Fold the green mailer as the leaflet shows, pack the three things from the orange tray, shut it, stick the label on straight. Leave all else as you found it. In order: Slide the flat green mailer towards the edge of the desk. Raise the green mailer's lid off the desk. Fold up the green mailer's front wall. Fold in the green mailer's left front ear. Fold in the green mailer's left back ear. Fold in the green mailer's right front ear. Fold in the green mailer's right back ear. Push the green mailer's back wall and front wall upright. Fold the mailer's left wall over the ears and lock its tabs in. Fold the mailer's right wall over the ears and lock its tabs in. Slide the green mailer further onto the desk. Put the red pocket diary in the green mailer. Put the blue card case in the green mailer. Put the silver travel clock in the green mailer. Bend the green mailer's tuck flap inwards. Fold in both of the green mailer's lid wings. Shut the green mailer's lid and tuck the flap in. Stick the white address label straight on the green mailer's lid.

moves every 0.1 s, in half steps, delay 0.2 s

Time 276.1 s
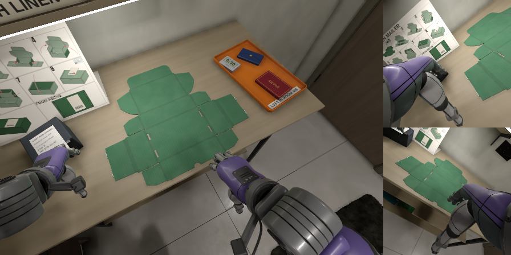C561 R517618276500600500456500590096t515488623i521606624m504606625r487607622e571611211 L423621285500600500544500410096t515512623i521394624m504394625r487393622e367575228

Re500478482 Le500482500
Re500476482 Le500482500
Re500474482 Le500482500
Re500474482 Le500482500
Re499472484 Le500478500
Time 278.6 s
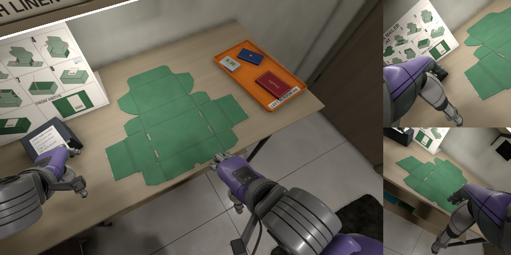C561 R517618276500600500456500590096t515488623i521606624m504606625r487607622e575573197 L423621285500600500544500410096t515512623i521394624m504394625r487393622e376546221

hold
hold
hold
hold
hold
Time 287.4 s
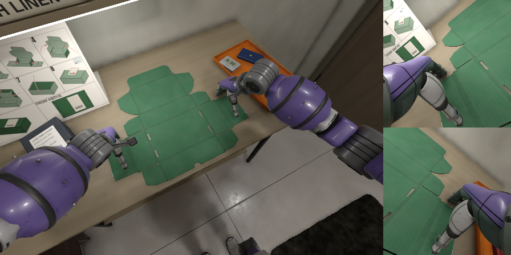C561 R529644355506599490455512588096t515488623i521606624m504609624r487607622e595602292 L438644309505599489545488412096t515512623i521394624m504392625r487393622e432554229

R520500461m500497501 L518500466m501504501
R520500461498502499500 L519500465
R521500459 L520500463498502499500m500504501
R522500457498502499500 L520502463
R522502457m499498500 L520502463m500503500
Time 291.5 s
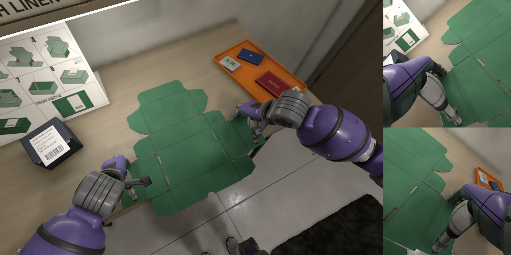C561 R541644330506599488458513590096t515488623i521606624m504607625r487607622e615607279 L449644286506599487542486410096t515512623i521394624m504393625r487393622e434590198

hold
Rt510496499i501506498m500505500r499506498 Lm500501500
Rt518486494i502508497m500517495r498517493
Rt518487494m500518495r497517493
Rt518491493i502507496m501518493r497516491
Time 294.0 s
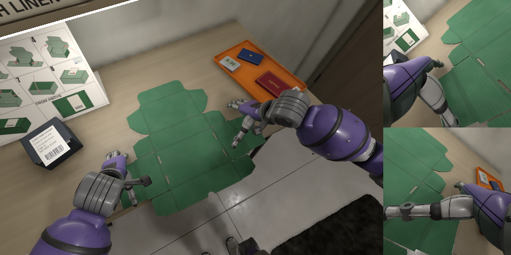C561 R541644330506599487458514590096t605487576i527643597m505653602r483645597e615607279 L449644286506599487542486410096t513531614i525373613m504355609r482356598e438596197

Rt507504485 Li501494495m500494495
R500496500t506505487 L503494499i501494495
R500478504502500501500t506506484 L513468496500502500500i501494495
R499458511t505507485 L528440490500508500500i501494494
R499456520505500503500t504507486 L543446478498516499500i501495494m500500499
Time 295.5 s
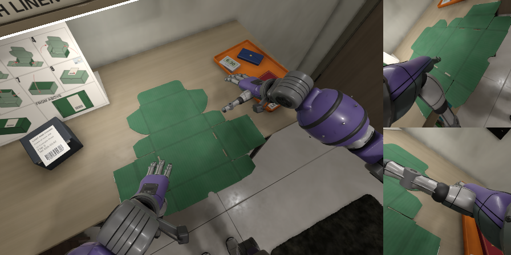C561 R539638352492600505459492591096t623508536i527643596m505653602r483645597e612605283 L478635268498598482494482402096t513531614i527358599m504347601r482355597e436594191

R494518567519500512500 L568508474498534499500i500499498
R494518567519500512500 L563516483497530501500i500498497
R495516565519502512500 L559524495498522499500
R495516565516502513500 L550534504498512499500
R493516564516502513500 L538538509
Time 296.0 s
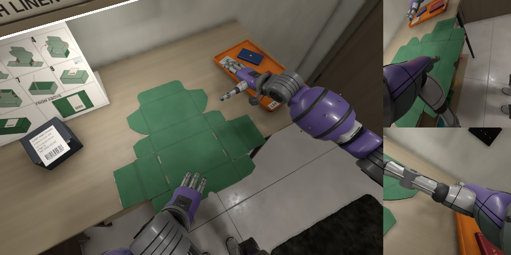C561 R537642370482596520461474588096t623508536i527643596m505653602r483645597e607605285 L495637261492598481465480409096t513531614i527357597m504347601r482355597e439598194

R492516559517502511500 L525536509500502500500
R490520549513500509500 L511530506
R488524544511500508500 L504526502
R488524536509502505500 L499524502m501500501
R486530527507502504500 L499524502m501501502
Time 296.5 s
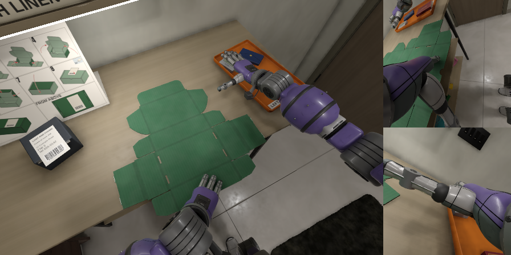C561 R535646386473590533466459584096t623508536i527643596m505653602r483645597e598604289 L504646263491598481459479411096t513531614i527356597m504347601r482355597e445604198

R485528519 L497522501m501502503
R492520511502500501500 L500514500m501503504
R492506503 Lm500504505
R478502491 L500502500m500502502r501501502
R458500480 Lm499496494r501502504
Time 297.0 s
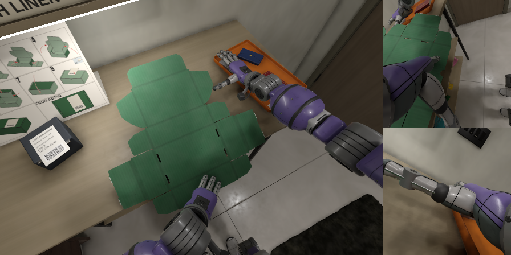C561 R531653393470588538468453582096t623508536i527643596m505653602r483645597e589601293 L504651263491598482459480411096t513531614i527356597m505347603r482355596e446605196

R449502476 Lm498495493r501503505
R449500476 Lm498495493
R449500476 Lm499500500r500503503
R449498476 L500500500m501503503r498495494
R461494480 L504488502498496499500m501503504r497495494
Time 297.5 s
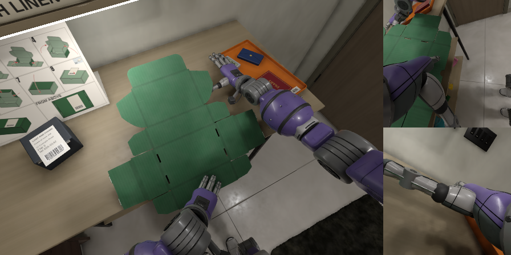C561 R522653389470588538468453582096t623508536i527643596m505653602r483645597e583605289 L504651263491598482459480411096t513531614i527356597m503343598r483356599e446605196

R477492483 L509472505501492498500m501502503r496495494
R489494490 L520462517508482497500r496496493
Rt500500499 L529464531515474497500r500498497
R500498500 L539476543521464495500r502499499
Rt499500498 L542492549524458497500e558542519
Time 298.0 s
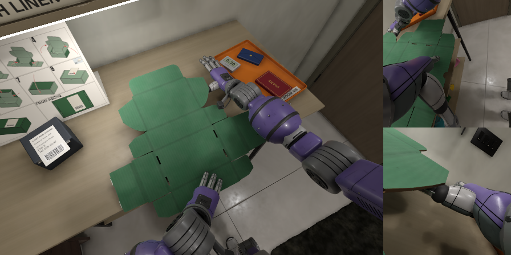C561 R514652384471588538468454582096t623508536i527643596m505653602r483645597e577608285 L506646264493599484464483408096t513531614i526356597m504346602r480353595e448607198

L544506555526454498500r501500500
Rt500503498 L542512558527456501500r501501501
Rt501507499 L539520559527456501500r500502502
Rt501509500 L536526560527456501500r500502503
Rt501509500 L531536552526462502500
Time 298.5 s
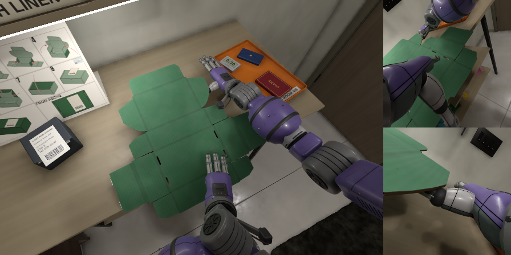C561 R514651384471588538468453582096t622508534i527643596m505653602r483645597e577609285 L517645278498600504500504400096t513531614i526356597m504346602r482353595e464617202

Rt500507498 L524544540522470505500
Rt500502496 L516546526516480504500r500501500e538512500
Rt500500495 L507542517510488503500r500499499e518506500
Rt500501495 L500534509r500500499
L497532505m500502502
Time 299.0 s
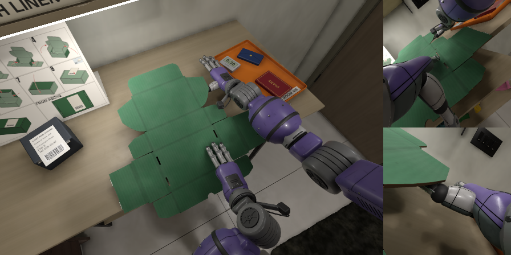C561 R514651384470588538468453582096t624519533i527643596m505653602r483645597e577609285 L524654291492597522530524408096t513531614i526356597m504346602r482355598e482624204

L496534503m500505505r501502501
Rt500502496 L497534501i501495494m500507508r501503503
Rt500503497 L498528499i502496493m500511512r501505506
Rt500504497 Li502496493m500513514r501506508
Rt500505497 L499514497i500502503r501505507
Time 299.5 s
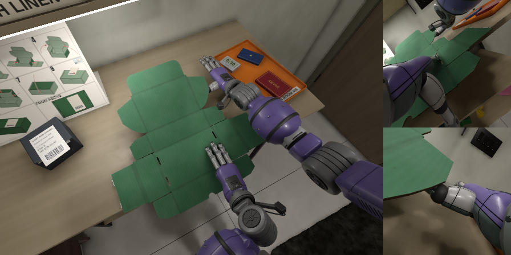C561 R514652384471588538467453582096t624518531i527643596m505653602r483645597e577609285 L524660293490596528532529410096t513531614i527354594m504343597r482353594e483624203

Rt500505498 Li499505507m501512513r502506507
R501494498t500505498 Lm501511512r502508509
R508470481499496502500t500504497 Li499503504r502509510
R518448462499494502500 Li499503503r502510510
R527440444499494502500t500500495 Li499504504m501511511r502507508
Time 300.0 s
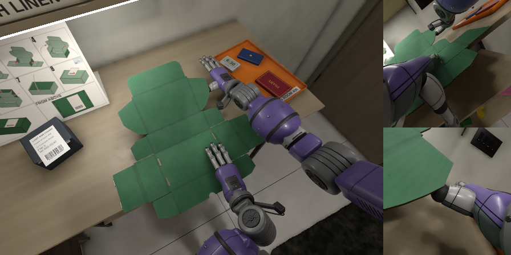C561 R514651384471588539467453582096t623523533i527643596m505653602r483645597e577609285 L523660293490595528532530410096t513531614i527355595m504345600r482354597e483624203

R533448434t500497495 Li498504505m501511511r501504504
R536460426t500495494 Lr501502502
R538474423t500493494 Li499504505m500510510r500497496
R539490421t500493493e563520445 Lm500509510r500497496
R541504422500498500500t500493492 Lm500508510r500498496
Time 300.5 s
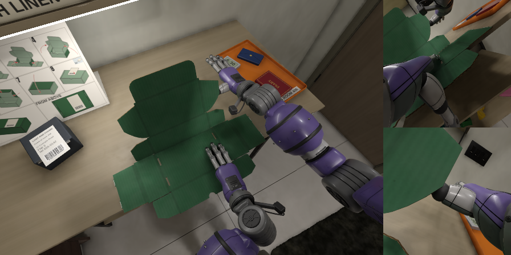C561 R520639369469588538466453581096t623526529i527643596m505653602r483645597e592616275 L523660294490595529532531410096t513531614i526356597m505346601r482355598e483624203

R539520426t500494492 Li500505505r500501500
R534532430t500495494 Li501504504m501511512r500502502
R528538442t500494498 L497516496i502504504m502506507r500502503
R521534459t500492505 Li502505505m502502503
R508514484t499490512 Li502506506m502500500r500502503
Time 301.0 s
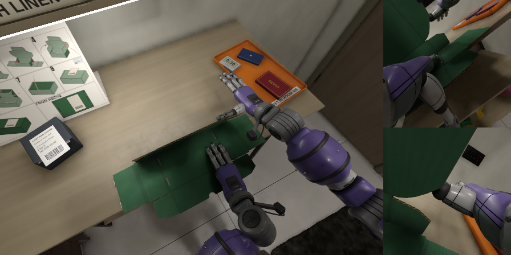C561 R531641349469588537465453581096t623519519i527643596m505653602r483645597e606621258 L524660293490595529532530410096t513531614i526356596m504345600r482354595e483624203

R495492509t498489518 Li501507507m501499498r499504505
R480470537t498492517 L502514492i500508509m501498497r499505507
R471462559t500500506 L505512487i500509510m499498497r499506508
R464464574t501504498 L507512483i499508510m499502502r498509510
R464478578t501503496 L508514481i499509511m499505506r498507508
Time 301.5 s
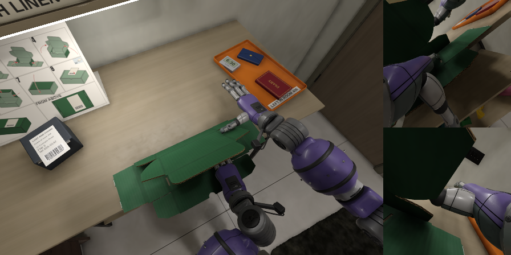C561 R532642347469588537465454581096t622507534i527643596m505653602r483645597e607621256 L524660293490595528532530410096t513531614i527355595m505342597r483353595e483624203

R475498577t501503494 L506514480i499511512r498504504
R493510582t500503494 L507514479i501505506m500505507r499502502
R521516576t500503493 L507516479i502500500m500507509r500500499
R546516572t500501497 L508516480i503497495m500510511r501501500
R566512564t500497504 L506514485i504496494m500509510r503503502
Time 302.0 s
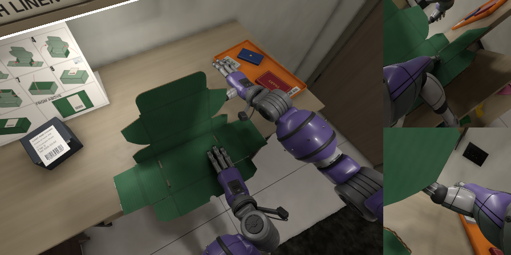C561 R525639367469588537465454581096t623513530i527643596m505653602r483645597e597616273 L525660290490596528532530410096t513531614i526356596m504344599r481354596e484625201

R568508551t499496507 Li503496493m499508509r504506507
R547504531t499496507 Li502496493m499510511r504508509
R517502511 Li499500500m499511513r504504507
Li498501502m499514515
Li498502503r503505507
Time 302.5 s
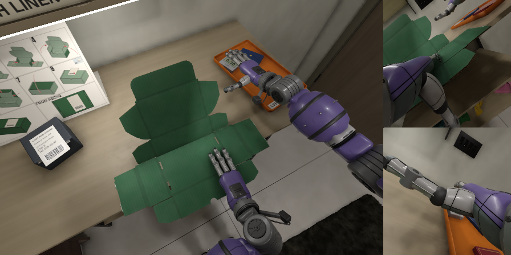C561 R539641381469588537465453581096t623511534i527643596m505653602r482645597e605608283 L526661288490596527532529410096t513531614i530352590m504343597r482353594e484625199

R499500493500498500500t497493517i498485515m499478517r503477518 L501512494i498502502m498512513r502507508
R504498462498488495500t481484547i494446529m499445523r505454524 L499502493495502497500i499502503r500502502
R509494426498476487500t455481568i495445526m500445519r504454520 L498490490496506498500i499503503m498511512r499498498e484496501
R510490404497468485500t426490568r502471508 L496484491503508499500m498510510r497497495
R507488395497464485500t410505545i499481502m500487501r501486501 L491482491510512503500m500506505r498499498
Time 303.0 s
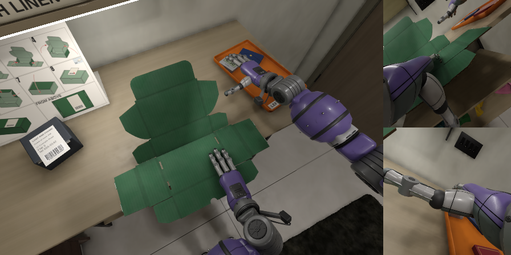C561 R539641379469588536462454580096t619502553i524626612m504630619r485624614e608608282 L526660288490595528532530410096t513531614i527355594m504346601r483355598e484625199

R508490389497462485500t434510521i500494500m500491500r500488500 L489484492516514504500m502498497r500502501
R509490387495462484500t465510505i500495500m500488500r500488500 L489484492520516504500m502493493r501502503
R507494391495462484500t490510500i500496500m500488500r500489500 L491486491525516504500m501493494
R504494394495460484500t498511500m500495500r500495500 L493486492528516503500
R489494400495456484500t499511500m500495500r500497500 L496488491528516503500m500499499
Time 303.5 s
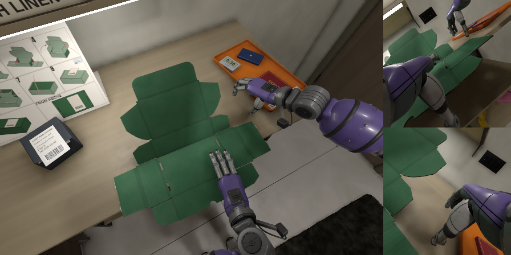C561 R542638351473593525433463565071t517499625i521583625m504589625r487587621e629599277 L524655286491591540521541411096t513531614i527357597m504350606r482355596e476623195

R473496409496452482500t500503500i500497500m500498500 L497488489528514503500m500500499e470488480
R454498428498452483500t500515499i500490499m500493499 L497488489530514502500m500499499
R442500447498452483500t500503500i500501500m500499500r500499500 L498488490530514502500m500500499
R432500458498452483500t500509500i500498500m500497500 L499488488530514502500
R426504461498450483500t500497500i500506500m500502500 L498488487529514501500
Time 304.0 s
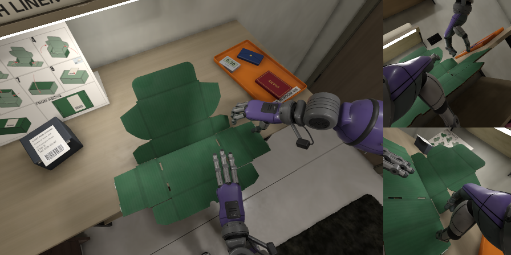C561 R538637327480597514409476535051t515512625i521576625m504579625r487580621e636589281 L523650285495577563508563423096t513531614i527357597m504346602r482355597e468620189

R425506458499452484500i500503500m500501500 L495488488529514501500
R424508456499450484500 L497484489531512501500
R428512453499454484500 L497484489532512499500
R431516455498458486500 L496482491530512498500
R441516462498466487500 L494482490529512497500
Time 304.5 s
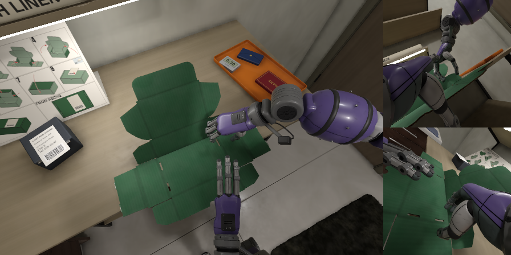C561 R519639316491599506401491492049t515515624i521579625m504579625r487580621e617594292 L523646282503558582498582442096t513531614i527357597m504347602r482355597e463617185

R452516470497474492500 L493482492529510497500
R473520483 L494482495527510496500
R490526493500496500500 L492478498524508497500
R500528500500500500500 L487476504519506499500
R502526501 L482474509512502499500
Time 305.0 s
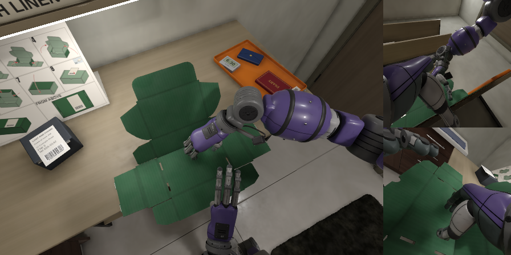C561 R506643307499600503406500465050t515514624i521579625m504579625r487580621e598596296 L521640281513534593496594466096t513531614i527357597m504347602r482355597e459615188

R502522501 L487466507503498499500
L494456508496490500500t498499500
Rt500502500 L495450518488482501500t496498501
Ri500502501 L492450528483478502500t494497501
Rt499503501 L488452536481476501500t491495502e515510497
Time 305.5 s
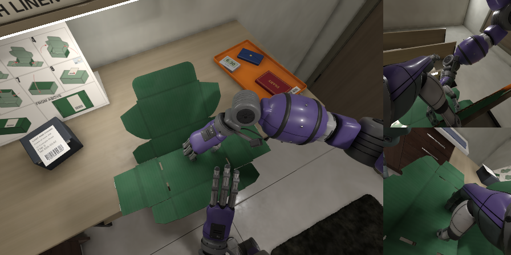C561 R505645307498600503406500465051t515513624i521578625m504579625r487580621e598597295 L519632281513527595497596473096t516532613i527357597m504347602r482355597e456614188

L483458541481476501500t489495501e521514507
Ri500503501 L479466545482474500500t493496501e528518515
Rt499503500i500503500 L474474550482474500500t496498501
L472482553485476499500t499499501
Rt499504500i500504500 L472488553487482500500
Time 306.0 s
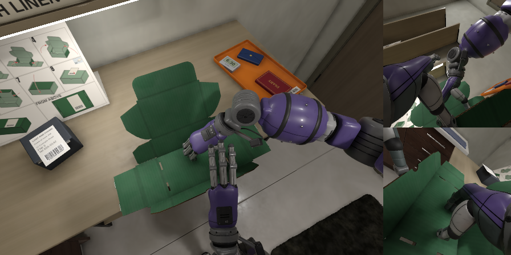C561 R505645307498600503406500465050t515513625i521578626m504579625r487580621e598597295 L515622289493542590504591458096t507529614i527357597m504347602r482355597e461617188

L471498555487488500500t494496501
L474506554489494499500t493494501
L477514549492498498500t493494501
L480516537t499496502e493494526
L496502503501500503500t504499502
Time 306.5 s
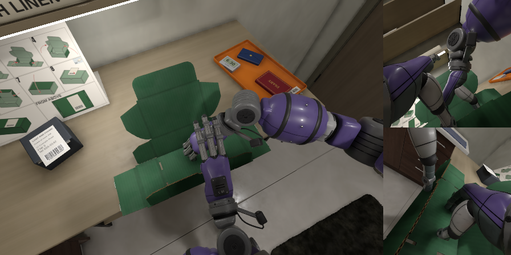C561 R505645307499600504406500465050t515514625i521579625m504579625r487580621e598597295 L508620302481554582513584448096t506531612i527357597m504347602r482355597e467620196

L512490468507502504500t506501502
L527490444513508505500t503500501
Ri500504501 L533498434519514503500t498499501
L537500425519520503500t493496500e474488450
L539500426517524502500t495496501e467482456
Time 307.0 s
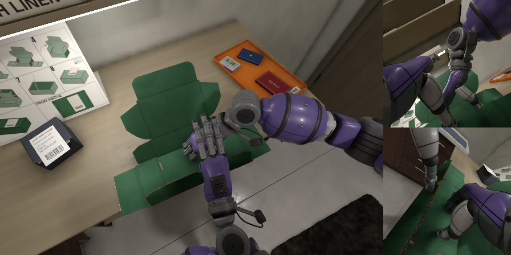C561 R505645307499600503406500465050t515514625i521579625m504579625r487580621e598597295 L509620300481552583511585449096t509530614i527357597m504347602r482355597e467620194

L526500450511518501500t499499500
Rt499504499 Lt507503500
Lt509505499
hold
Lt504502500
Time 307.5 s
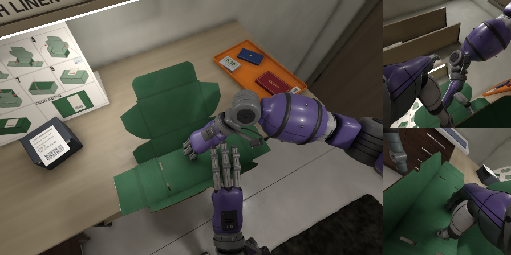C561 R505645307498600503406500465050t515514625i521579626m504579625r487580621e598597295 L517619286493542590504591458096t505527614i527357597m504347602r482355597e462617185

Rt499505500i501505500
hold
L496502503
hold
hold
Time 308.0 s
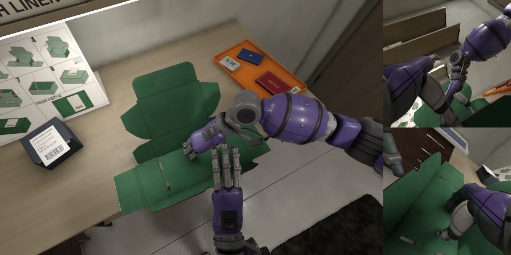C561 R505645307498600503406499465050t515514624i521579625m504579625r487580621e598597295 L517619286493542590503591458096t514524618i527357597m504347602r482355597e462617185

R503522499
hold
Rt498505501 L489506490496500498500t501482507i496534525m500547524r505544524
Ri500504501 L470514471491500495500t501476507i494550528m500558523r505549524
L456522454487500491500t501476507m500551516r504543517
L449526446485498490500t501486502i498524507r501518503
Rt498504500 L447528443483498489500t501491500i500509501r501507501
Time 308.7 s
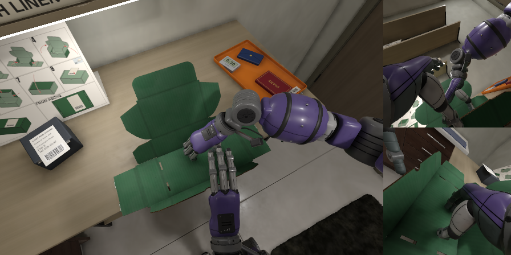C561 R506645307499600503406500465049t515515625i521580625m504579625r487580621e598597296 L514620283494545589505589455096t514514622i523384618m504384623r486388619e459615182

L444528443483498489500t500496499i500503500m499500500r500505500
L443528445483498489500t500496501i500508501m500505500e452440459
Rt498503499 L443530445481498488500t500503499i500501500m500502500r500501500
L444530448481498488500t500497500i500503500r500501500
L442532447481498488500t501485499i500507500m500503500
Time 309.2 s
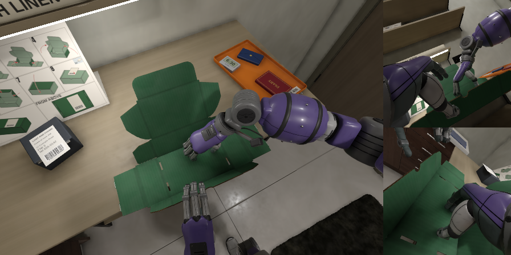C561 R505645307499600503406500465049t515515625i521580626m504579625r487580621e598597295 L501628268498558582514581443074t515497625i521410625m504406625r487409622e447602169

L443534450481496488500t500500499i500498500m500502500
L443540450480496487500m500501500
L448544452480496487500
L453552453479496489500
Ri500504500 L460552463476496490500t500501500
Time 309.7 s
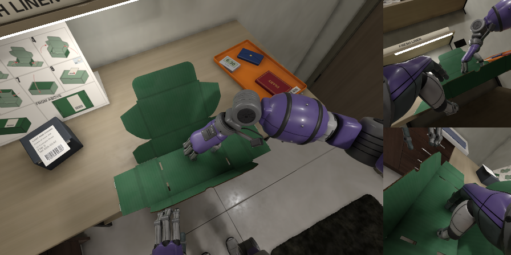C561 R505645307498600503406499465050t515514624i521579626m504579625r487580621e598597295 L487637253503571571523568431067t515493624i521412625m504410625r487410622e438586161

L463548485474498489500
L467534507478500491500
L475518523485500494500
L481502533488500496500
L484498535490500497500
